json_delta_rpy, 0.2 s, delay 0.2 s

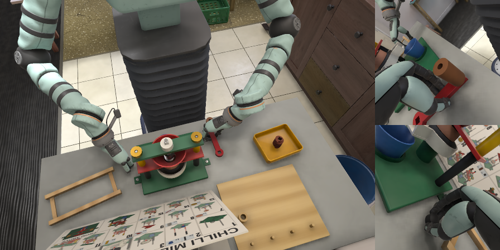R 407 -220 13, 0 0 -100, 91 43 0, 14, tips 13 25 104, 18 52 105, 3 52 105. L 382 83 12, 0 0 -100, 1 100 0, 14, tips 13 -25 104, 18 -51 105, 3 -51 105. Base. Camera 754 -83 734, -51 11 -85, 25 97 -3

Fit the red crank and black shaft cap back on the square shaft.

{"right": {"position": {"x": 0.0, "y": 0.6, "z": 24.2}, "rotation": {"roll": 0.0, "pitch": 0.0, "yaw": 1.0}, "grip": 0.00, "index": {"index_x": -0.2, "index_y": 0.8, "index_z": 1.0}, "middle": {"middle_x": -0.1, "middle_y": -0.2, "middle_z": 0.9}}, "left": {"position": {"x": 0.7, "y": -1.3, "z": 26.6}, "grip": 0.00, "middle": {"middle_x": -0.2, "middle_y": 0.7, "middle_z": -1.0}}}
